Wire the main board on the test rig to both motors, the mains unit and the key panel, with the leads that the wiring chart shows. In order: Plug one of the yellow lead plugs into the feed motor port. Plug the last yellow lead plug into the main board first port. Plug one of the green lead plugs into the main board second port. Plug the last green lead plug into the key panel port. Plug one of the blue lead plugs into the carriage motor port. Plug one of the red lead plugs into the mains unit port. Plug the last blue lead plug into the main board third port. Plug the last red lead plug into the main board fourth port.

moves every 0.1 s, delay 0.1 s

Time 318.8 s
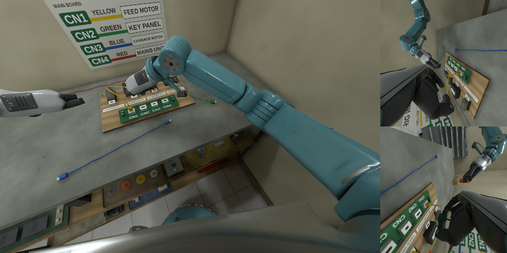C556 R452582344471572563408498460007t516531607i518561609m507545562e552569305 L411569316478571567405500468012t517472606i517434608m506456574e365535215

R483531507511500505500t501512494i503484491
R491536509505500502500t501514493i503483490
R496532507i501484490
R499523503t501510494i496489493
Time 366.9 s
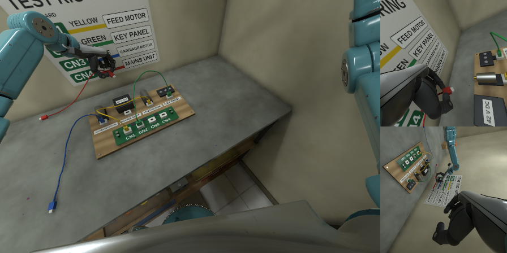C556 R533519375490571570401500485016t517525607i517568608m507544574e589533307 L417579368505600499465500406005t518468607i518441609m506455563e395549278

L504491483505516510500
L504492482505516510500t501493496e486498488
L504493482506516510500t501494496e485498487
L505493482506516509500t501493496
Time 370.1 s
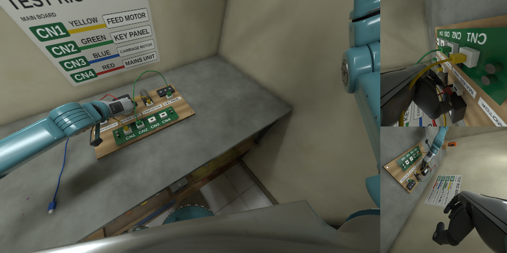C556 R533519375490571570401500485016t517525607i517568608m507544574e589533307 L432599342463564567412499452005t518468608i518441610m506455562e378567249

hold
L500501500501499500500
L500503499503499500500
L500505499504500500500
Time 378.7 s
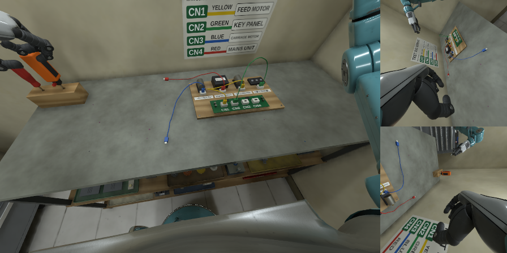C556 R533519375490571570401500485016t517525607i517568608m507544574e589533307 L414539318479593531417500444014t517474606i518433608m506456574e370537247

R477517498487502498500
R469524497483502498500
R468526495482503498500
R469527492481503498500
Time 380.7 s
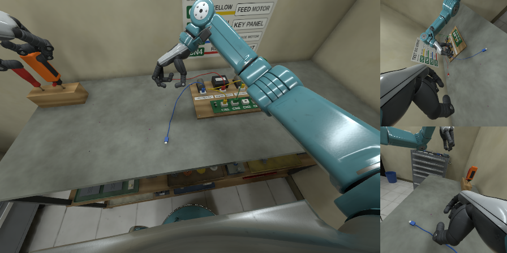C556 R481576335498584446400500505016t517525607i517568608m507544574e550555310 L414539318479593531417500444014t517474606i518433608m506456574e370537247

R487530474485502501500
R491531478491501501500
R496529483
R499519491
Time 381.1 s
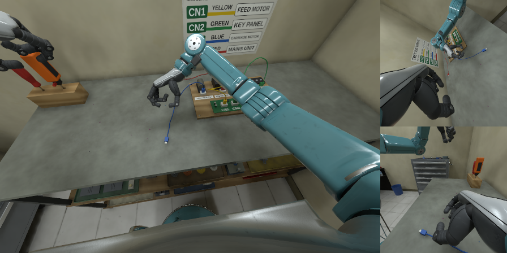C556 R477588326496576435400500507016t517525607i517568608m507544574e550566306 L414539318479593531417500444014t517474606i518433608m506456574e370538247

hold
hold
R500500500
hold
R500506495
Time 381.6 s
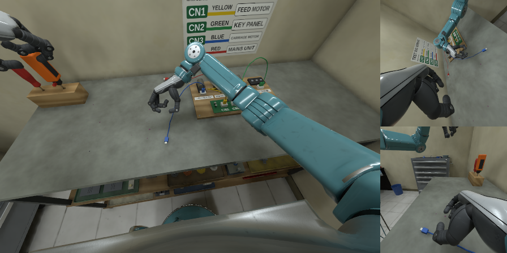C556 R477590325496576435400500507016t517525607i517568608m507544574e551567306 L414539318479593531417500444014t517474606i518433608m506456574e370538247

R500516486
R499524479
R499526476
R499527476
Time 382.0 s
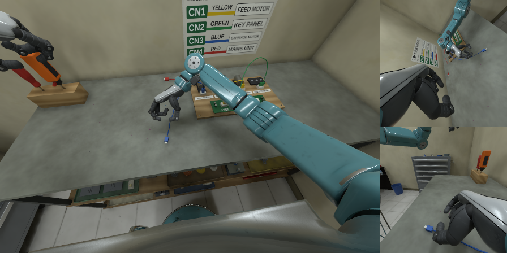C556 R477597319496576435400500507016t517525607i517568608m507544574e553573303 L414539318479593531417500444014t517474606i518433608m506456574e370538247

R499527476
R499525481
R500521488
R500517494
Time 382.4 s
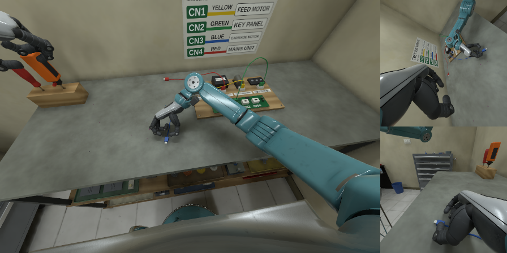C556 R476609309496576435400500507016t517525607i517568608m507544574e557583297 L414539318479593531417500444014t517474606i518433608m506456574e370538247

R500514498
R499510500
R500505500
R500502500500499500500
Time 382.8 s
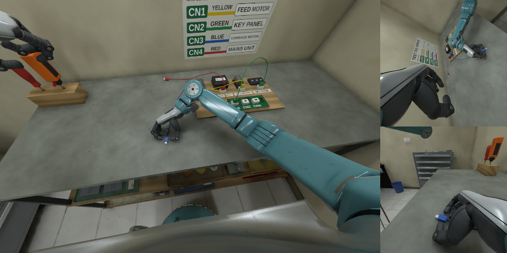C556 R476613309496576435400500507016t517525606i517568608m507544574e557584296 L414539318479593531417500444014t517474606i518433608m506456574e370538247

Rt500501500
hold
Rt499503500i500498500
Rt500505500i501495500
hold
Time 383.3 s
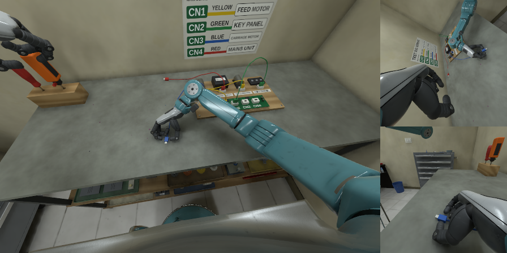C556 R476613309496576435400500506012t518528606i518566607m507544574e556584296 L414539318479593531417500444014t517474606i518433608m506456574e370538247

Ri501496500
Ri500496500
Rt499502500i500496500
Rt499503500i500496500
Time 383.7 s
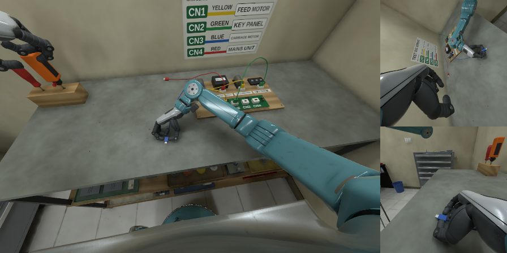C556 R476613309496576435400500506007t518530606i518561607m507544574e556584296 L414539318479593531417500444014t517474606i518433608m506456574e370538247

Rt499504500i500496501
Rt499502500i500496501
Rt500505498i501496498m500500499
R501500500t501510494i502491494m500500497
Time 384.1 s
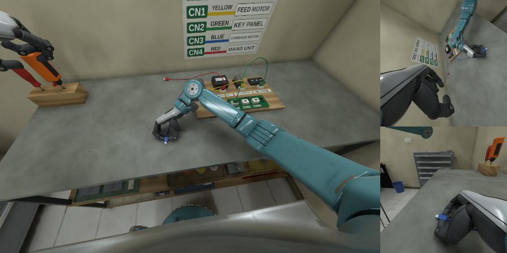C556 R476613309496576435400500506003t518533607i518558608m507544574e556584296 L414539318479593531417500444014t517474606i518433608m506456574e370538247

R501497500t501515492i503487491
R501492501i502487493m500500497
R501487504t501509496i502491496m500500497
R503485508t500506497i499493496m500500497
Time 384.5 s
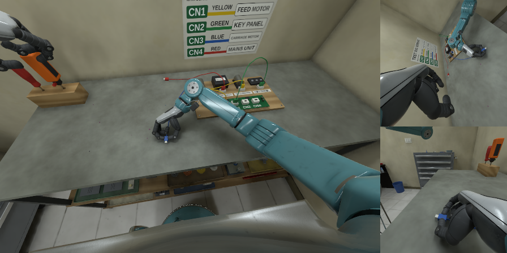C556 R477610310496576435400500506002t518534606i522558608m507544570e557583297 L414539318479593531417500444014t517474606i518433608m506456574e370538247

R504485511m500500497
R504486510i500493496m500500497
R501491506m500500497
R500496502
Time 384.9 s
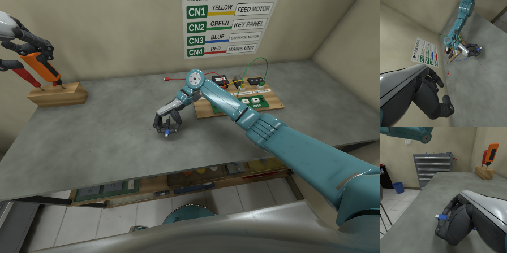C556 R478604313496576435400500506003t518534606i518558608m507544566e556580299 L414539318479593531417500444014t517474606i518433608m506456574e370538247

Rm500500497
hold
hold
hold
hold
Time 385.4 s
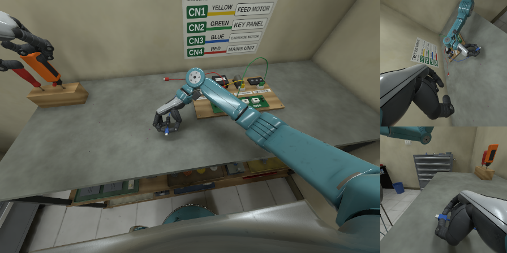C556 R478604313496576435400500506002t518534606i518558608m507544563e556580299 L414539318479593531417500444014t517474606i518433608m506456574e370538247

R507489501506499500500
R515477501512498500500
R522471503516497500500e527488508
R527473504517497500500t500508496i502491495m500501500
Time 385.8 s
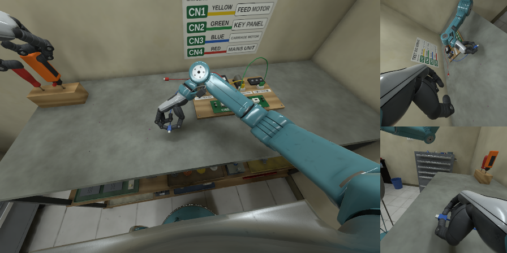C556 R483597314498584446400499503002t518534606i518558608m507544563e563577301 L414539318479593531417500444014t517474606i518433608m506456574e370538247

R532478506518496500500t499509495i502490494
R535484507518496500500t500511495i502488493
R537489508518496501500t501512494i503487492
R538492508518496501500t501513493i503486491
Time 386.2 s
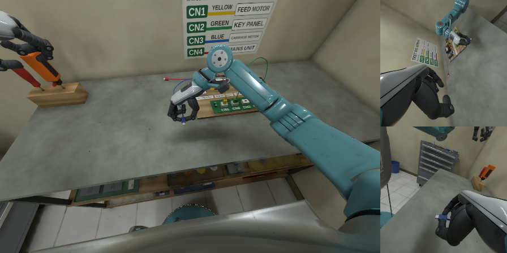C556 R498590318499596471400499498003t517534606i518558608m507545563e577574301 L414539318479593531417500444014t517474606i518433608m506456574e370537247

R539494508518496501500t501514492i503485490
R538496508518497501500
R538497509518497501500
R539497509518496502500
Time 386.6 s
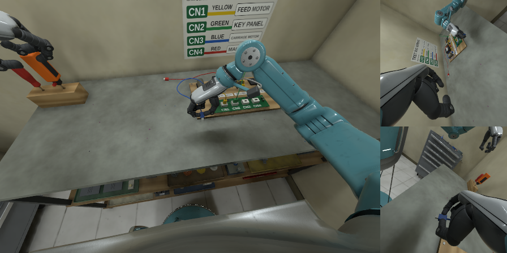C556 R512588322498600494400498493002t516534606i520558608m507545563e589572297 L414539318479593531417500444014t517474606i518433608m506456574e370537247

R539498510518496502500
R539499510518497502500
R538499511518497502500t501512494i501487492
R537499513518497503500t501508496i500491495m500500499
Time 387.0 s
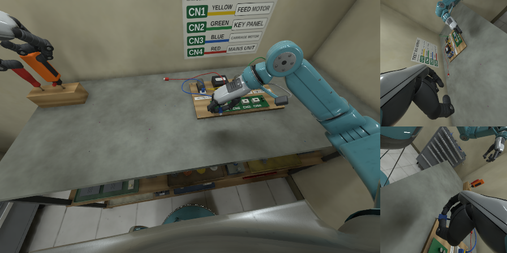C556 R530587328494597524401497487002t515534606i519558608m507545563e608570285 L414539318479593531417500444014t517474606i518433608m506456574e370537247

R537500515518497503500t501505498i501493496
R537501517519498503500i502492495
R535501519519500503500
R534502521518501503500i501493496m500500501
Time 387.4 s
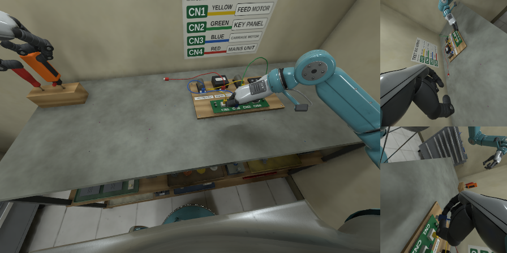C556 R545587336489587549401497484003t515534606i519558608m507545562e621566271 L414539318479593531417500444014t517474606i518433608m506456574e370537247

R532503523518501503500
R531504525519500504500
R530505527519500504500
R527507528517501503500
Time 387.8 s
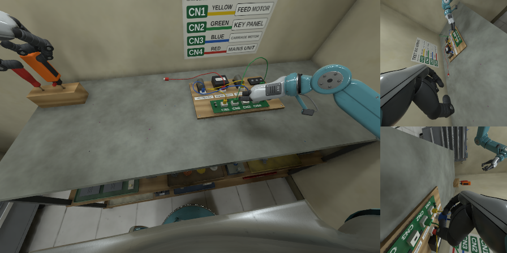C556 R558588347485570570402495483003t516534606i519558608m507545563e626564261 L414539318479593531417500444014t517474606i518433608m506456574e370537247

R517515528511501502500
R505522526505501501500
R499524516t501507496i501492495
R499519506501500499500t501508496i501491495
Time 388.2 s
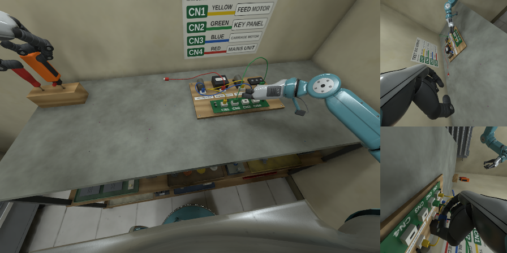C556 R562595357484562576401495484003t516534606i519558608m507545563e621572262 L414539318479593531417500444014t517474606i518433608m506456574e370537247

R500511500t501507496
Rt501506497i501493496
hold
hold
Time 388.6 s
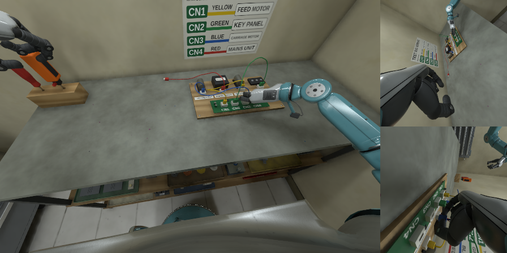C556 R562598357484562577401496483003t516534606i519558608m507545563e621573262 L414539318479593531417500444014t517474606i518433608m506456574e370537247

Rt500506497
R500502499498500500500
R500504498495500500500
R501505498495500500500
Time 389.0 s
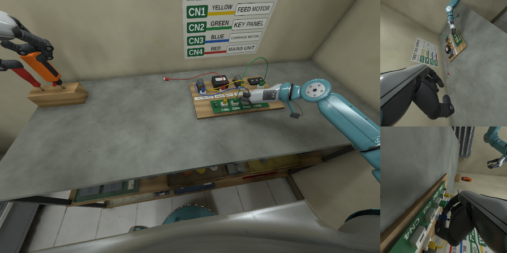C556 R562599357484564575401495483003t515534606i520558608m507545563e621573262 L414539318479593531417500444014t517474606i518433608m506456574e370537247

R501504499497500500500
R499503500
R498502501
R498501501
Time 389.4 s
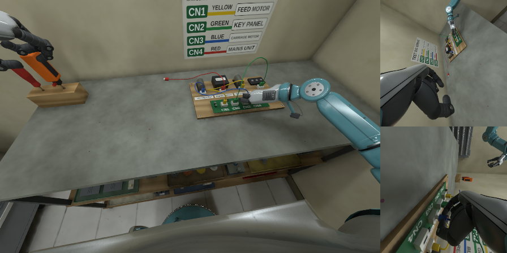C556 R562600357484566573401495484003t515534606i520558608m507545563e620573263 L414539318479593531417500444014t517474606i518433608m506456574e370537247

R498501501
R499502501500502501500t501507497i501491495
R500503500500505502500t501509496i501489494
R501504499499504502500t501507497i501491495
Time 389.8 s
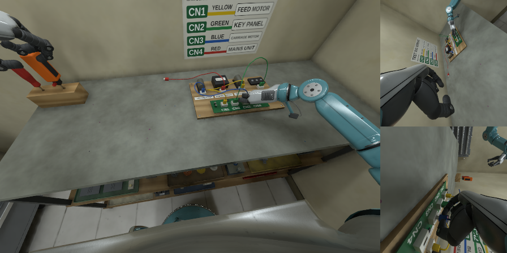C556 R562600357486566574401493487003t515534606i519558608m507545563e620574263 L414539318479593531417500444014t517474606i518433608m506456574e370537247

R501505499499497502500t501509496i501489494
R500505499499496502500t502510495i501488493
R500505499499501502500t503511494i502487492
R500505500499504502500t504513493i503485490
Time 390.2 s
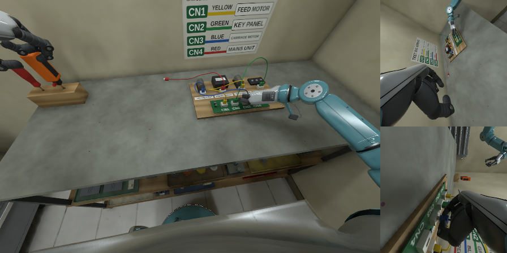C556 R562601357483566573401490486003t513534606i518558608m507545563e620574262 L414539318479593531417500444014t517474606i518433608m506456574e370537247

Rt504514493
hold
R500503499500500500500
hold
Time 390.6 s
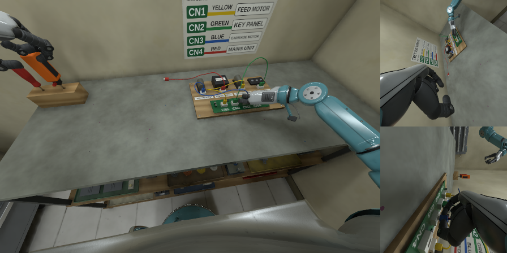C556 R562602357484566573401490488002t513534606i520558608m507545563e620575262 L414539318479593531417500444014t517474606i518433608m506456574e370538247

hold
R500504500497500501500
R500505501495500502500
R500507501
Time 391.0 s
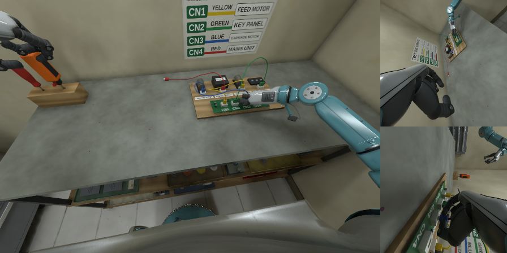C556 R562602357483568571401488488002t513534606i520558608m507545563e620575262 L414539318479593531417500444014t517474606i518433608m506456574e370538247

R500509500
R500509500
R500508500
Rt506513493i501486491
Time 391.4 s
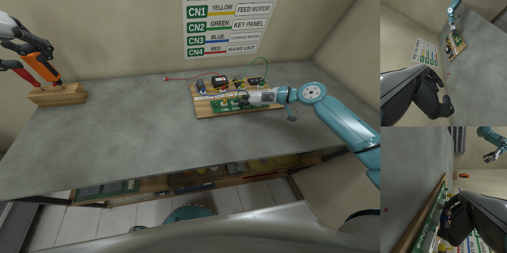C556 R562603357483569571401487488002t513535606i521558608m507545563e619575262 L414539318479593531417500444014t517474606i518433608m506456574e370538247

hold
R499506500
hold
hold
R500503501500498498500t503507497i502492496
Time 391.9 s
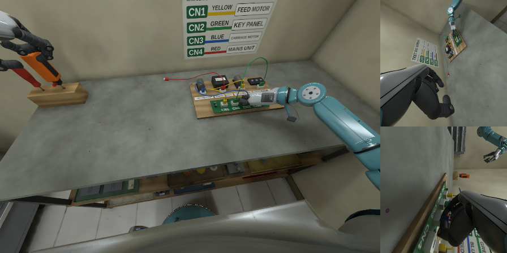C556 R562603357483569571401487489003t513534606i518558608m507545563e619575262 L414539318479593531417500444014t517474606i518433608m506456574e370538247

R501500501500497497500t500501500i500499500
R501500501500498497500t500499500i500501500
Rt499498500i499502500
R500500501t500497500i500502500
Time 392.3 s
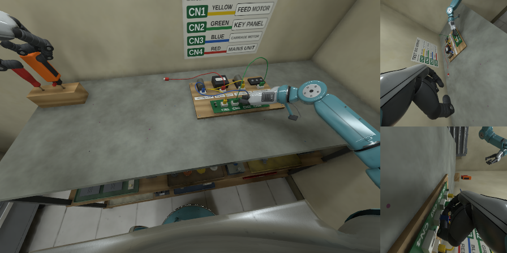C556 R562603357483569570401491486005t513533606i518560608m507545563e619575263 L414539318479593531417500444014t517474606i518433608m506456574e370537247

R500500500t500497500i500503500
R501499494t501496500i499506499m500499504
R503496486t503497500m500499506e511490489
R505488480m500500506e516482484
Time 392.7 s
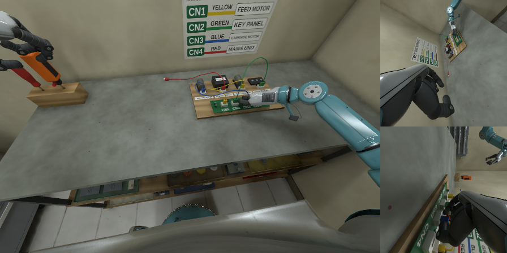C556 R563603354483569570401491486011t514529606i517566607m507544566e621573261 L414539318479593531417500444014t517474606i518433608m506456574e370537247

R506480477t503500500i500500501m499500506
R507474475i500499500m499499505
R506472475m500499504
R504471478m500500502
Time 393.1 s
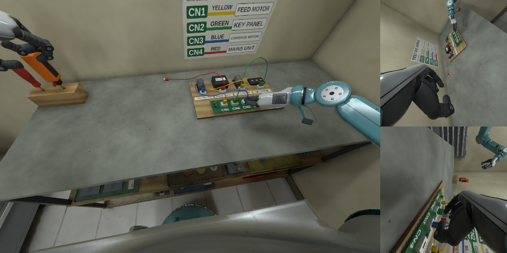C556 R566593344484569570401491486011t517529606i517566608m506543573e629562253 L414539318479593531417500444014t517474606i518433608m506456574e370538247

R501471482
R496475496500499499500
R492481510500499498500
R490485517500500498500
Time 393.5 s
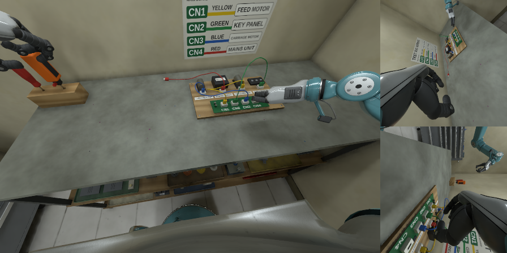C556 R564582342484569570401492485011t517529606i517566608m506543574e632553253 L414539318479593531417500444014t517474606i518433608m506456574e370538247

R490486516500501498500e495499521
R488485513496505498500
R485486510491510498500
R484486506488512497500
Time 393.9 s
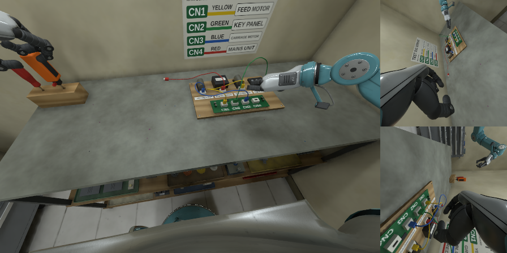C556 R559577347491574566400495493011t517529606i517566608m506543574e628554263 L414539318479593531417500444014t517474606i518433608m506456574e370537247

R484486502488513498500
R485487497488514499500
R486489492488514500500
R489492488488514500500
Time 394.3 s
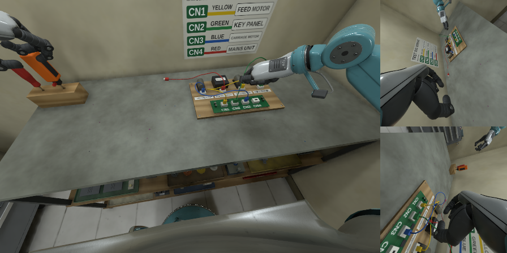C556 R554572346505585553401498513011t517529606i517566608m506543574e623557274 L414539318479593531417500444014t517474606i518433608m506456574e370537247

R492495486488513501500
R495496485489512501500
R496497487491511501500
R498498492495507501500
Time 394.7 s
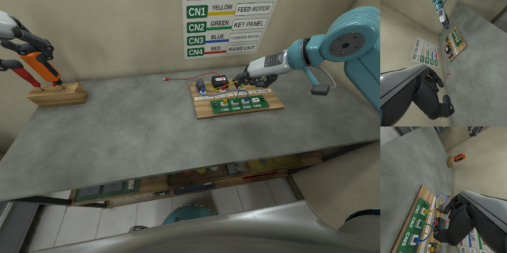C556 R551570339512592538405500531011t517529606i517566608m506543574e620556278 L414539318479593531417500444014t517474606i518433608m506456574e370537247

R499500497
R500500499
R500500500499500500500
hold
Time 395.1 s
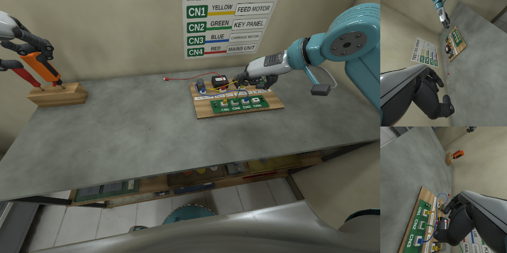C556 R551570338512593535406500533011t517529606i517566608m506543574e620556278 L414539318479593531417500444014t517474606i518433608m506456574e370537247

hold
B501500504
B504501517
B509502535
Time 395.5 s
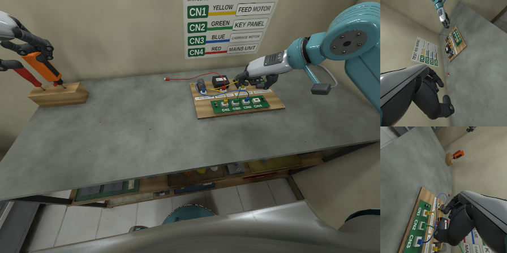C556 R551570338512593535406500533011t517529606i517566608m506543574e620556279 L414539318479593531417500444014t517474606i518433608m506456574e370538247

B513503550
B514504557
B513504555
B511504545
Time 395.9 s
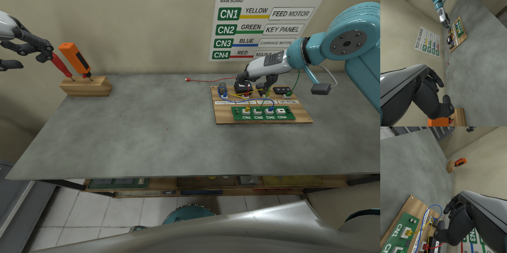C556 R551570338512593535406500533011t517529606i517566608m506543574e620556278 L414539318479593531417500444014t517474606i518433608m506456574e370537247

B507502529
hold
hold
hold
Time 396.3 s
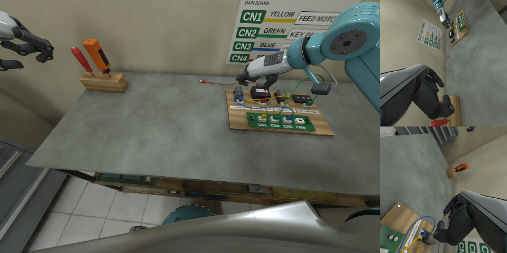C556 R551570338512593535406500533011t517529606i517566608m506543574e620556278 L414539318479593531417500444014t517474606i518433608m506456574e370538247

hold
hold
hold
R498501507496505501500t500498500i500501500
